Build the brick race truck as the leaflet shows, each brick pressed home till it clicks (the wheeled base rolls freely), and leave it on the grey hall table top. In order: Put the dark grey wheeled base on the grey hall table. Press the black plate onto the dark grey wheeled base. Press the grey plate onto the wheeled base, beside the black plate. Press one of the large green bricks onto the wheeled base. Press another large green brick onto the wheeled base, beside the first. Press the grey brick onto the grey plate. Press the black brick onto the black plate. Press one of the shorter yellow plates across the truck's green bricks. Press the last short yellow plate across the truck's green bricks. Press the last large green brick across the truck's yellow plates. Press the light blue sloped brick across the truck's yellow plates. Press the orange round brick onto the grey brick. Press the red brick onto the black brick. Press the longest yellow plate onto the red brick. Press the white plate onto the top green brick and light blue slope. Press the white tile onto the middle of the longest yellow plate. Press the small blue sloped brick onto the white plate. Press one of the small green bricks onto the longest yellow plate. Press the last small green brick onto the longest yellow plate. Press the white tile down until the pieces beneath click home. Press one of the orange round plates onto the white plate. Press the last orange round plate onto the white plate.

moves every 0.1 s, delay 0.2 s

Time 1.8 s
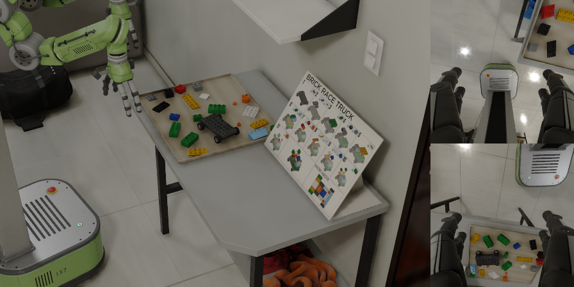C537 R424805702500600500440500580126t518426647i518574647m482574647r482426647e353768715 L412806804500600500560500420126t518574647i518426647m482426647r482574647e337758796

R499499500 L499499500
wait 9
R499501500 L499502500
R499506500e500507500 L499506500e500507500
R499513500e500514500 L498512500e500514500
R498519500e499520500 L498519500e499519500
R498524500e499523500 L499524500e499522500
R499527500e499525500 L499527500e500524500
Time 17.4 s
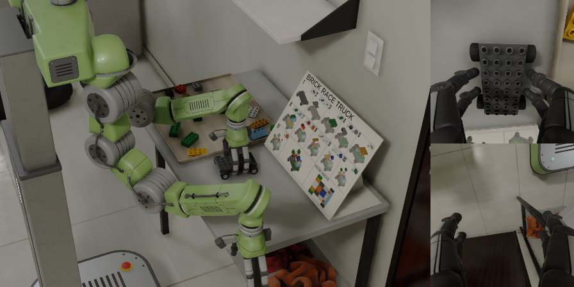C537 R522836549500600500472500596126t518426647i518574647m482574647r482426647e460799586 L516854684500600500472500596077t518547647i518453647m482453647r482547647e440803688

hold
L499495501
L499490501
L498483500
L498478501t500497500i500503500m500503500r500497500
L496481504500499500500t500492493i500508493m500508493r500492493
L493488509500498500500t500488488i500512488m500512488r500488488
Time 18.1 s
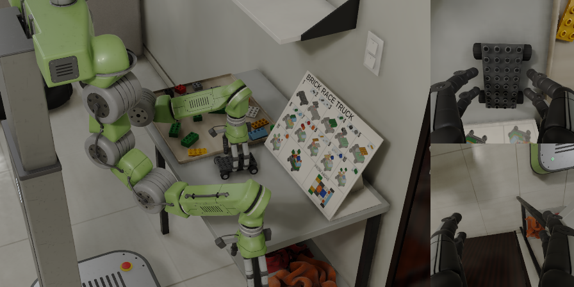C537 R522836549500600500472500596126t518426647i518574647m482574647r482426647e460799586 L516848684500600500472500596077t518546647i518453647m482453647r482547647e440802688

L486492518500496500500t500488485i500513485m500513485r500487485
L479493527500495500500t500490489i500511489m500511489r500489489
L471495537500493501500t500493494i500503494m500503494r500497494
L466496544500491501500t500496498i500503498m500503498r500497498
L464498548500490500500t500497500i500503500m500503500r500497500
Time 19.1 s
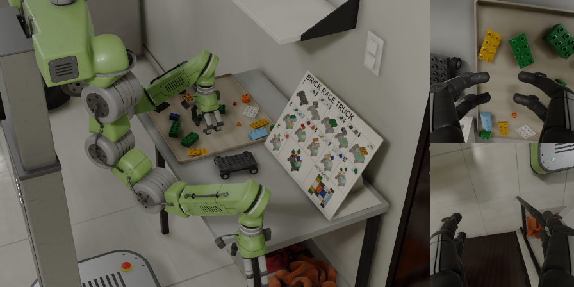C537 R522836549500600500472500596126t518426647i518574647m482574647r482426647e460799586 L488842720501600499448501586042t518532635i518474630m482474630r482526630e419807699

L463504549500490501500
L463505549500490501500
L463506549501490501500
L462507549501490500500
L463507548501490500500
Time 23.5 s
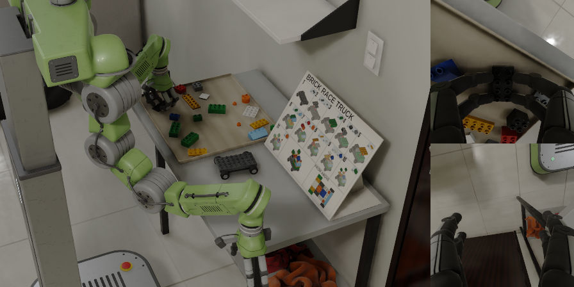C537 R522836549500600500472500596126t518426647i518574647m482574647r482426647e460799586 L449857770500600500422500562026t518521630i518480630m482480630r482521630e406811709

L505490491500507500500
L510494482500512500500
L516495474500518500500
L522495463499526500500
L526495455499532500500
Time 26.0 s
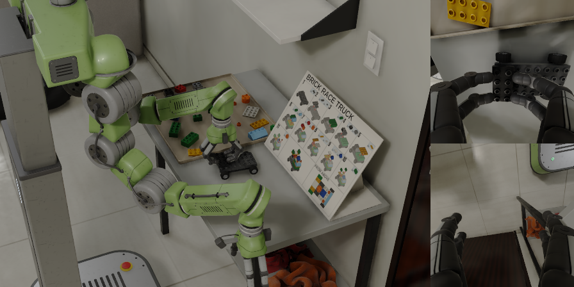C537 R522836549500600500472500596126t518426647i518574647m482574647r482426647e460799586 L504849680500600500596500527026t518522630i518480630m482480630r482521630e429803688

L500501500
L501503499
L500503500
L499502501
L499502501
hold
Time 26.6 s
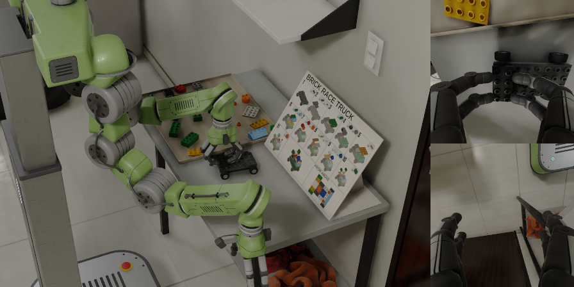C537 R522836549500600500472500596126t518426647i518574647m482574647r482426647e460799586 L505851680500600500596500527026t518522630i518480630m482480630r482521630e429803688

L499501500
L499502500
L499504500501500500500
L498506500
L497510500500500500500
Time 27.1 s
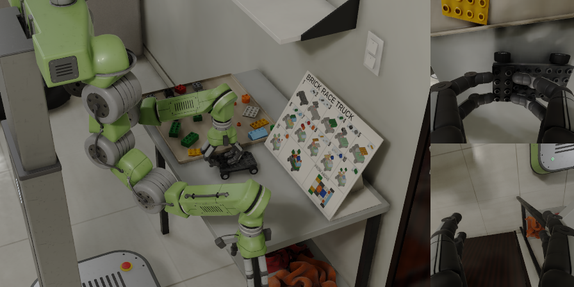C537 R522836549500600500472500596126t518426647i518574647m482574647r482426647e460799586 L505852680500600500596500528026t518521630i518480630m482480630r482521630e429804688

L496514500
L495517500
L495517501
hold
L495517500
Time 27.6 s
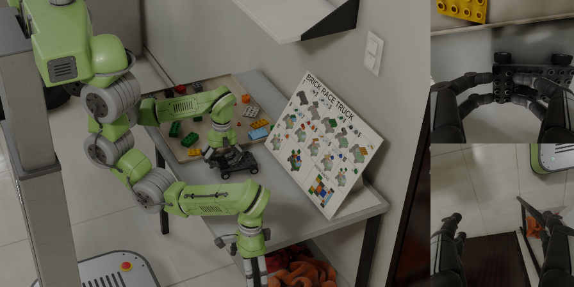C537 R521836549500600500472500596126t518426647i518574647m482574647r482426647e460799586 L505853680502600500596498528026t518522628i518480628m482480628r482522628e429804688

hold
hold
L495511500t500497500i500504500m500504500r500495500
L496506500t500499500i500502500m500502500r500498500
L497503500t500501500i500499500m500499500r500501500
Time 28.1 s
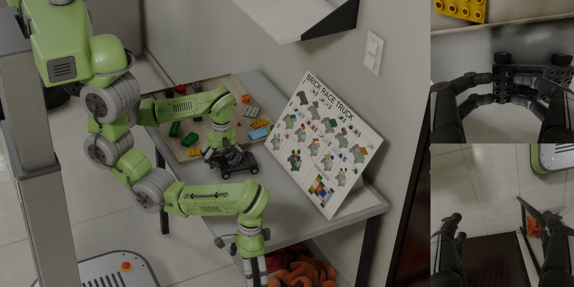C537 R521836549500600500472500596126t518426647i518574647m482574647r482426647e460799586 L505853680502600500596498528026t518522628i518480628m482480628r482522628e429805688

L498500500t500502500
L498498500t500503500i500498500m500498500r500502500
L499497501i500498500m500498500r500503500
Li500497501m500497501r500502501
L499498500t500501501i500497501m500497501r500502501
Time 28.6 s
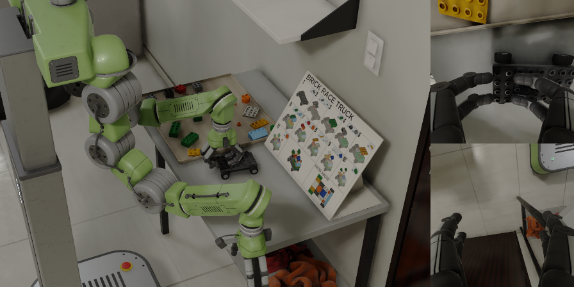C537 R522836549500600500472500596126t518426647i518574647m482574647r482426647e460799586 L505853680500600500596499528030t518524628i518479628m482478628r482523628e429804688

L499498500t500501502i500497502m500497502r500502502
Li500497502
Lm500498501
Lm500499501
hold
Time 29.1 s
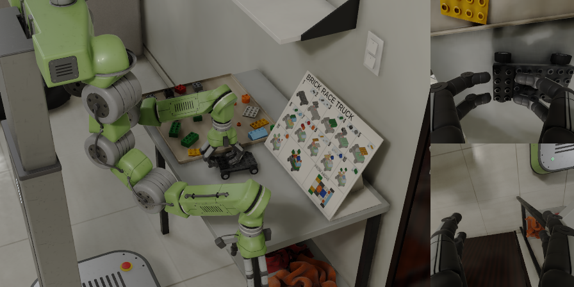C537 R522836549500600500472500596126t518426647i518574647m482574647r482426647e460799586 L505852680500600500596500528036t518526630i518474630m482474631r482526630e429804688

hold
L498498500
L498495500
L499491501
L499489502t500501500i500499500m500499500r500501500
L497491505500497500500
L493494510500494500500
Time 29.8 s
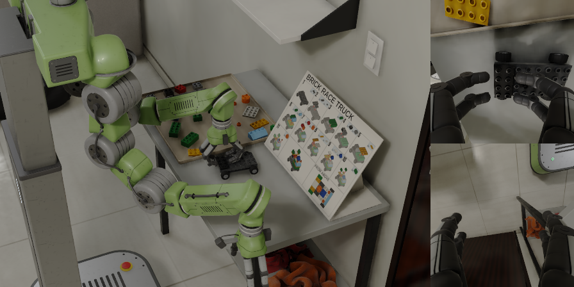C537 R522836549500600500472500596126t518426647i518574647m482574647r482426647e460799586 L505849680500600500596499528036t518526630i518474630m482474631r482526630e429803688

L488495521500490500500
L482496532500485500500
L475497544500479500500
L470498552500474500500
L468498556500472500500
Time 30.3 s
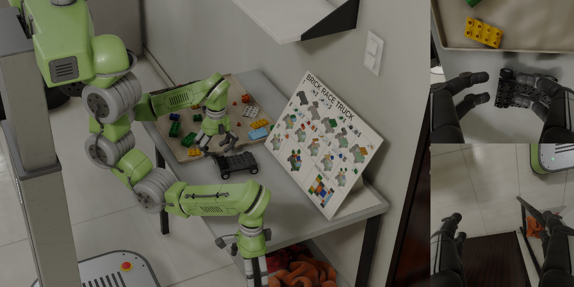C537 R522836549500600500472500596126t518426647i518574647m482574647r482426647e460799586 L497847693501600500587499549038t518527630i518473631m482473631r482527630e422805692

L467498556500471501500
L467500557500471501500
L468500557501472501500
L468501557501472501500
L468501557500472501500
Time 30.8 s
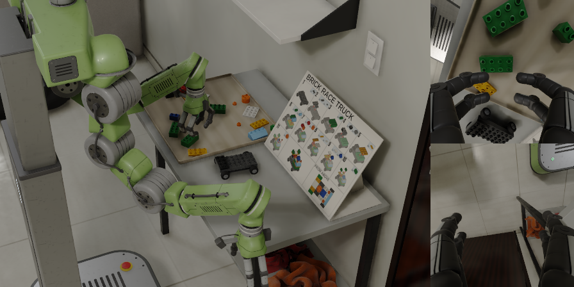C537 R522836549500600500472500596126t518426647i518574647m482574647r482426647e460799586 L480846723501600500551500586038t518527630i518473631m482473631r482527630e411807697

L467502557500471500500
L467502558501471500500
L468503558501472501500
L468503557501472501500
L468503557501471501500
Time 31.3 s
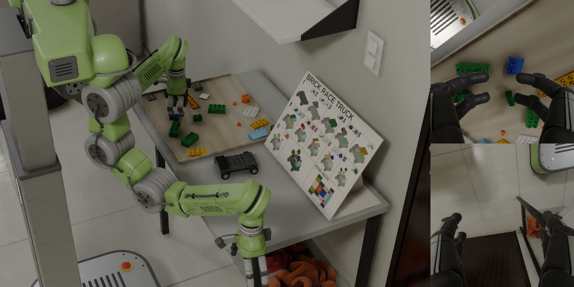C537 R522836549500600500472500596126t518426647i518574647m482574647r482426647e460799586 L463847753501600499501501600038t518527630i518473631m482473631r482527630e408807704

L468503556501472501500
L472503548501476501500
L478503538501481500500
L485502526501487500500
L491501515501493500500
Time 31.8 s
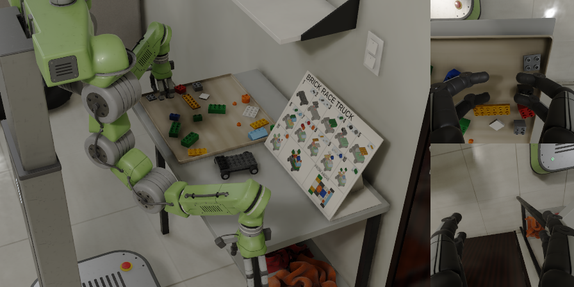C537 R522836549500600500472500596126t518426647i518574647m482574647r482426647e460799586 L447849780501600499454501589038t518527630i518473631m482473631r482527630e409807716

L496500507501497501500
hold
hold
hold
hold
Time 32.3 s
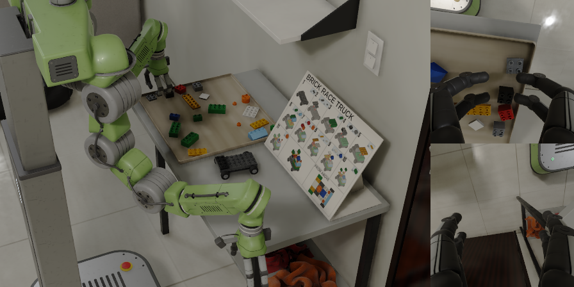C537 R522836549500600500472500596126t518426647i518574647m482574647r482426647e460799586 L446849783500600500450500587038t518527630i518473631m482473631r482527630e410806718

hold
L499500499
hold
L500499499
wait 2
L499506499
L499511498
L499513498
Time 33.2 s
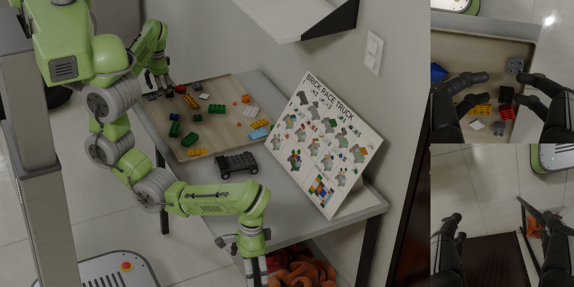C537 R522836549500600500472500596126t518426647i518574647m482574647r482426647e460799586 L446850783500600500450500587038t518527630i518473631m482473631r482527630e409807718

L499513499
L499512499
L499510499
L499507500
L500504500
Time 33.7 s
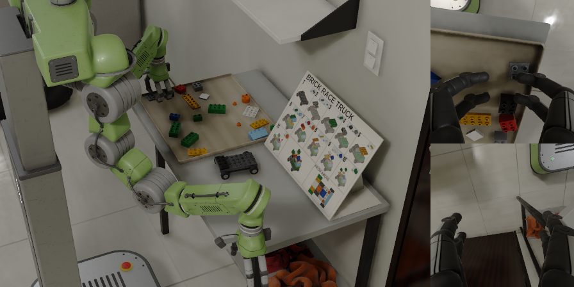C537 R522836549500600500472500596126t518426647i518574647m482574647r482426647e460799586 L446857782500600500450500587038t518527630i518473631m482473631r482527630e409809716

L499502496
L499501492t500500501
L499501485
L499501479t500500502
L498501481
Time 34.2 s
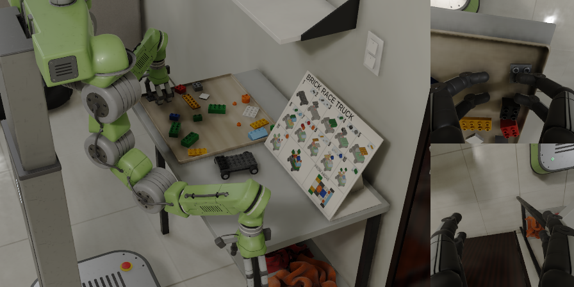C537 R522836549500600500472500596126t518426647i518574647m482574647r482426647e460799586 L446858780500600501450499587037t518527630i518473631m482473631r482527630e408810714

L498501488
L499501494
L499499497
L499497499t500501501
L499494500
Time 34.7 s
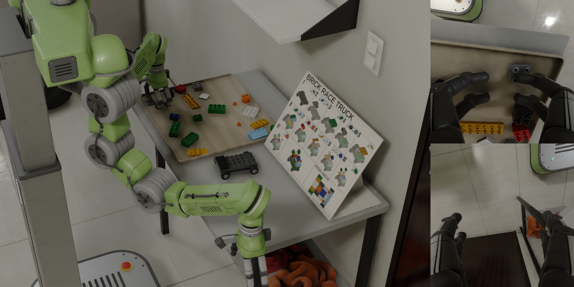C537 R522836549500600500472500596126t518426647i518574647m482574647r482426647e460799586 L446857774500600501450499587037t518527631i518473631m482473631r482527630e406811710

L498493502
L496492505t500500499
L493488511
L492484516
L493487514
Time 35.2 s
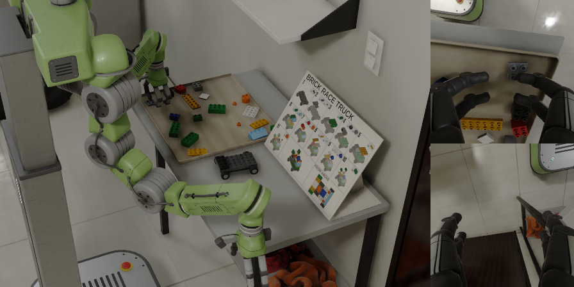C537 R522836549500600500472500596126t518426647i518574647m482574647r482426647e460799586 L444853776500600500450500587038t518527631i518473631m482473631r482527630e407809712

L495491509
hold
hold
hold
L499503499500499500500
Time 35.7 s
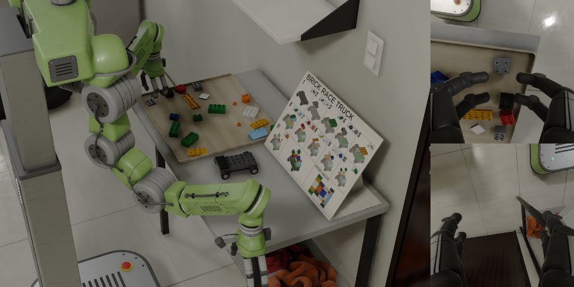C537 R522836549500600500472500596126t518426647i518574647m482574647r482426647e460799586 L442849780500600500450500587038t518527631i518473631m482473631r482527630e407807715

L498508498
L499514498500499499500
L499518498
L499517499
L499514500500500500500t500497500i500503500m500503500r500498501
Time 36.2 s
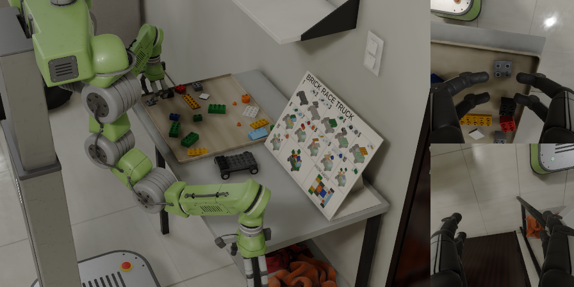C537 R522836549500600500472500596126t518426647i518574647m482574647r482426647e460799586 L442856780500600500449500586038t518527631i518473631m482473631r482527630e406809714

L499509500t500491500i500505500m500505500r500492501
L499505500t500495500m500505500r500493500
Lt500497500i500505500m500505500r500495500
Lt500504500i500500501m500505500r500496500
Lm500505500r500497500
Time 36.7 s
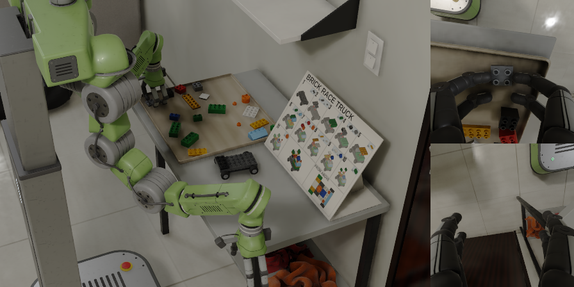C537 R522836549500600500472500596126t518426647i518574647m482574647r482426647e460799586 L442860780500600500449500586028t518521631i518477631m482478631r482520631e406810713

Lt500501500i500503499m500502499r500497499
Lt500497499i500506498m500503498r500496498
Lt500496499r500496498
Lt500498500i500501500m500500501r500500501
Lt500497499i500503499m500502500r500498500
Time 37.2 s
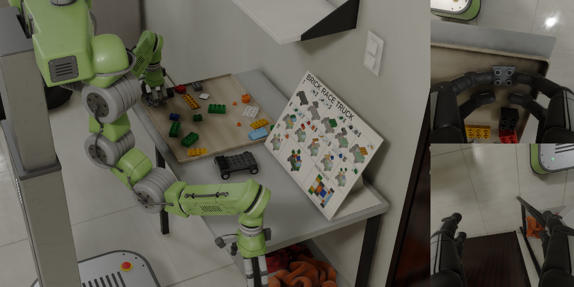C537 R522836549500600500472500596126t518426647i518574647m482574647r482426647e460799586 L442860780500600500449500586027t518523630i518480630m482483629r482516629e406810713

hold
Lt500496499i500504499m500504499r500497499
hold
hold
L500497499
L500492499
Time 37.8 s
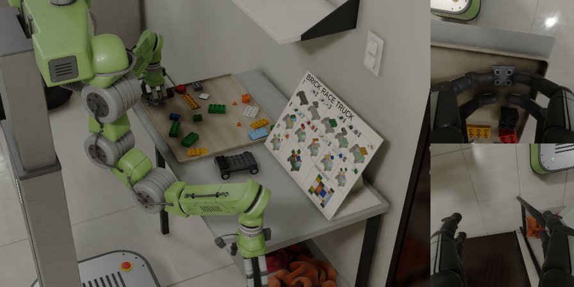C537 R522836549500600500472500596126t518426647i518574647m482574647r482426647e460799586 L442859780500600500449500586026t518522630i518480630m482486629r482513629e406810713

L499485500
L500480500
L502483497
L506490491
L512494483500501500500
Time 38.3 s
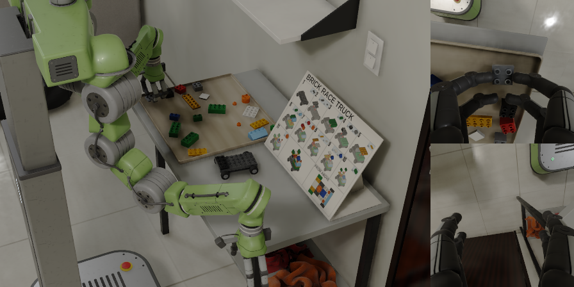C537 R522836549500600500472500596126t518426647i518574647m482574647r482426647e460799586 L443852779501600500449500586025t518521630i518480631m482487629r482513629e407809714

L519494474500503500500
L527495464500503500500
L533495457499503500500
L535495454499504500500
L535496453499504500500
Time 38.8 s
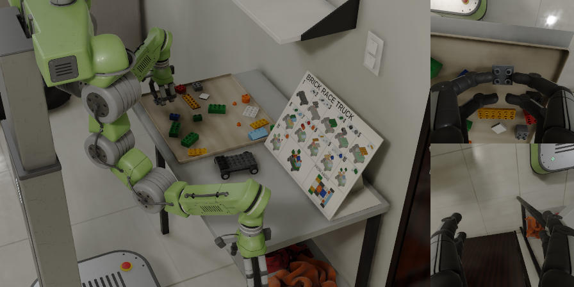C537 R522836549500600500472500596126t518426647i518574647m482574647r482426647e460799586 L455849764500600500453500588025t518521630i518480631m482487629r482513629e408809707

L535496453499503499500t500496499i500506498m500501500r500498500
L535497453499503499500
L535497453500504499500t500498501i500501501m500496502r500504502
L536498453500504500500
L536498453499504500500t500500501i500498501r500505501
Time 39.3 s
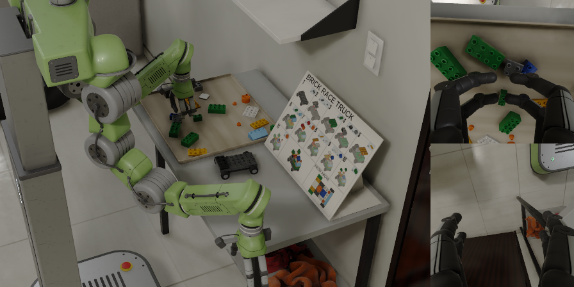C537 R522836549500600500472500596126t518426647i518574647m482574647r482426647e460799586 L474848739500600501459499591016t518517630i518485629m482487629r482512629e411809701

L535498454498504499500
L523499470
L508500489
L500499499
hold
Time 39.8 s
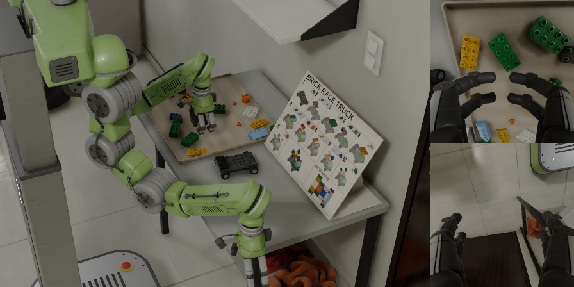C537 R522836549500600500472500596126t518426647i518574647m482574647r482426647e460799586 L488847721500600500463500593018t518517631i518483630m482483631r482517630e419809699

hold
L498500501501498500500t500503500i500497500m500497500r500503500
L498500503502496501500t500508501i500491500m500492500r500509500
L496500506503492501500t500510501i500490500m500490500r500510500
L494499509505488501500
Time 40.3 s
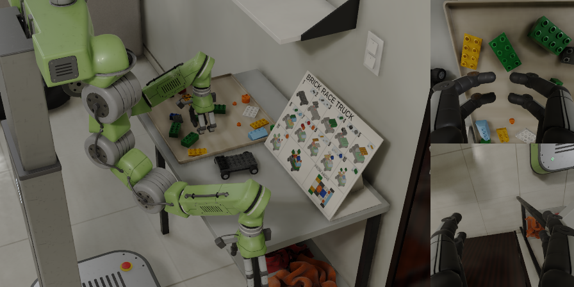C537 R522836549500600500472500596126t518426647i518574647m482574647r482426647e460799586 L488847721499600501461499592023t518520631i518481630m482481631r482519631e418809699

L491500512507483502500t500503500m500496500
L489500514509480502500t500501499
L489500515510478501500t500500499
L489499515511478501500
L489499515511478500500
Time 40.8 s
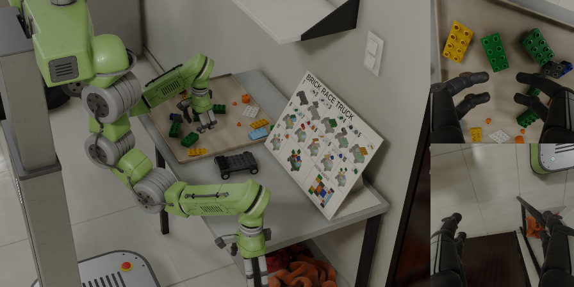C537 R522836549500600500472500596126t518426647i518574647m482574647r482426647e460799586 L484847728495599513434486574038t518527631i518473630m482473631r482527631e417810698

L488500515511478499500
L488500514511479498500
L488499514512479498500
L487499514512479497500
L488499513512480496500
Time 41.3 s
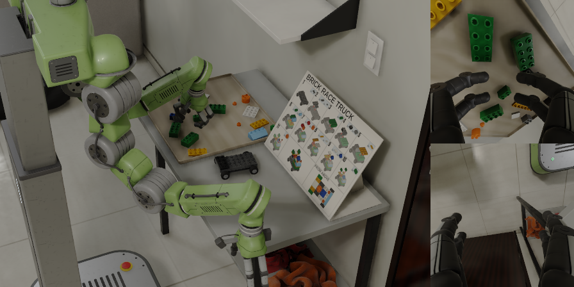C537 R522836549500600500472500596126t518426647i518574647m482574647r482426647e460799586 L477847736487595530411476538038t518527631i518473630m482473631r482527631e415811697

L488499513512480496500
L488499513513480495500
L488499512513480494500
L488499511513481494500
L488499511514481493500
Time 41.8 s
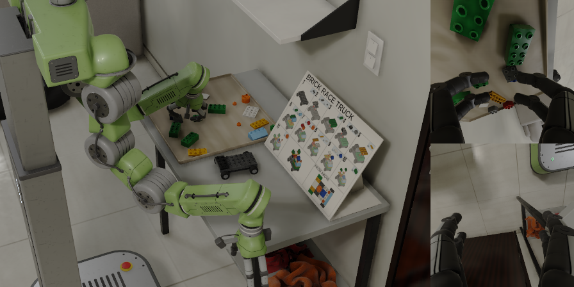C537 R522836549500600500472500596126t518426647i518574647m482574647r482426647e460799586 L471846744481586546402482493038t518527631i518473630m482473631r482527631e412813696

L488499511514482493500
L489500510512485493500
L491500508509489494500
L494500505506493496500
L496500503504495498500
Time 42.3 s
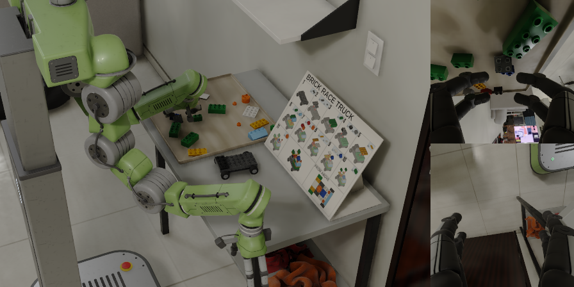C537 R522836549500600500472500596126t518426647i518574647m482574647r482426647e460799586 L465846749476578558407498464038t518527631i518473630m482473631r482527631e408815695

hold
hold
hold
L499502501
L498506502
L497510502
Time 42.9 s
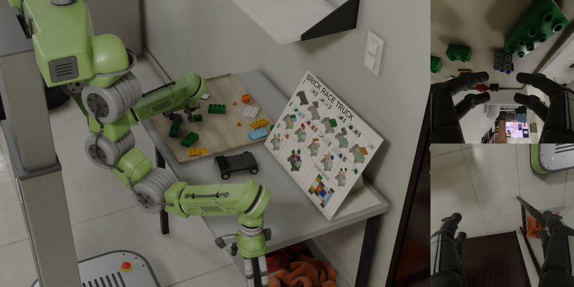C537 R522836549500600500472500596126t518426647i518574647m482574647r482426647e460799586 L465846749475577559408499461038t518527631i518473630m482473631r482527631e408815694

L497513503
L498513503
L498512503t500497500i500503500m500503500r500497500
L498508502t500495500i500508500m500505500r500492500
L498504501t500495500i500505500m500505500r500495500
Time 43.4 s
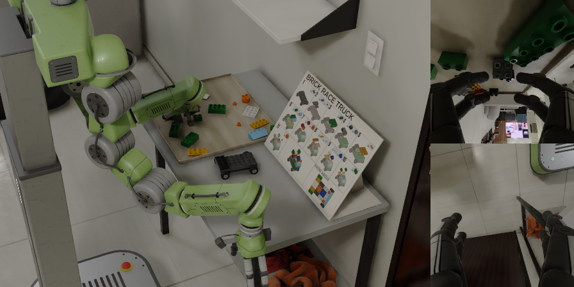C537 R522836549500600500472500596126t518426647i518574647m482574647r482426647e460799586 L464853751475577559408499461037t518527631i518473630m482474631r482527631e406816694

Li500505500m500505500r500495500
L499500501t500498500i500505500m500505500r500495500
Lt500503500i500502500m500502500r500498500
Lt500501499i500503499m500503499r500498499
Lt500500498m500502498r500499498
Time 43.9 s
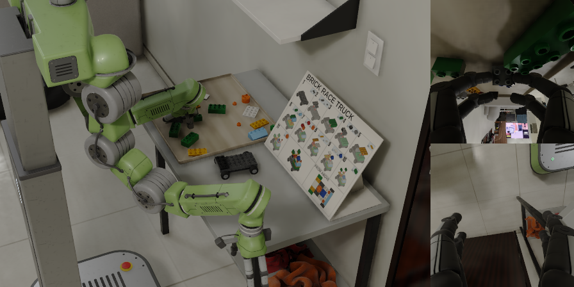C537 R522836549500600500472500596126t518426647i518574647m482574647r482426647e460799586 L464854751475577559408499461027t518523631i518480631m482481631r482519631e406816694

Lt500496499i500505498m500504498r500496498
L499500500
Lr500497500
hold
Lm500501500
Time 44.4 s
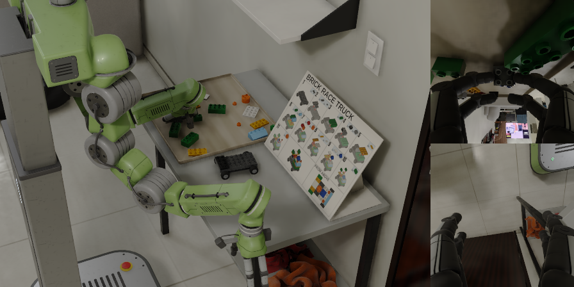C537 R522836549500600500472500596126t518426647i518574647m482574647r482426647e460799586 L464854751475577559408499461026t518523630i518481630m482484629r482516629e406816694

hold
hold
L499498500
L499495500
L499489501
L499484501t500496499i500505499m500502500r500498500
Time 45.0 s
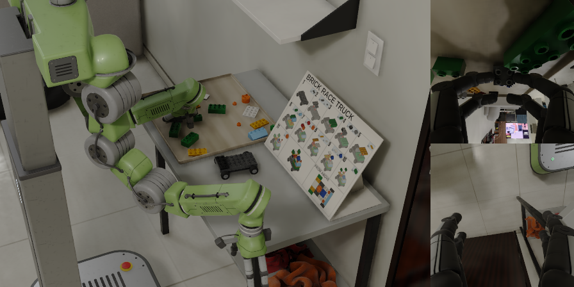C537 R522836549500600500472500596126t518426647i518574647m482574647r482426647e460799586 L464852751475577559408499462023t518522630i518483630m482485629r482515629e406816694

L499481500
L499480500499500500500t500497500r500499500
L501485498499501500500t500498501i500497502m500497502r500504502
L504492496498503502500
L508496491495506504500
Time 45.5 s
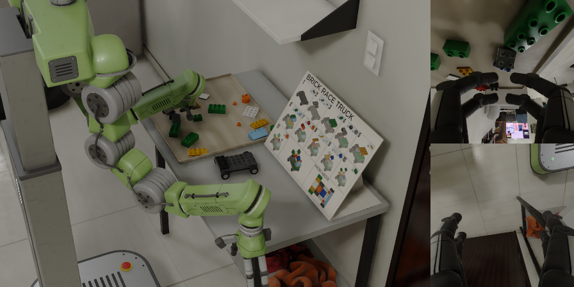C537 R522836549500600500472500596126t518426647i518574647m482574647r482426647e460799586 L464844751476577558407499462015t518517630i518486629m482487629r482514629e408815695

L508498490495506503500
L504499495497504501500m500499500
hold
hold
L498501501501501499500t500504500i500496500m500496500r500504500
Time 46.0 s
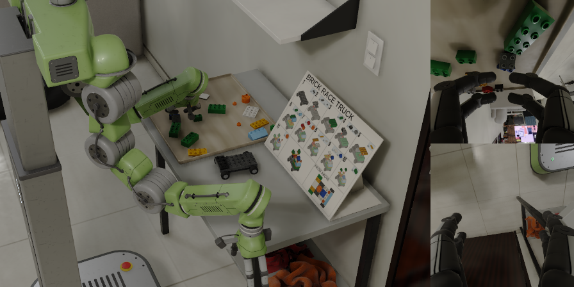C537 R522836549500600500472500596126t518426647i518574647m482574647r482426647e460799586 L467843747477580556405494470018t518517631i518483631m482483631r482517631e410814695

L496503501502503499500t500510501i500490500m500490500r500509500
L494507502504505499500r500509500
L492510503506507498500
L491511504507508498500t500502500
L491511504507507498500t500501499
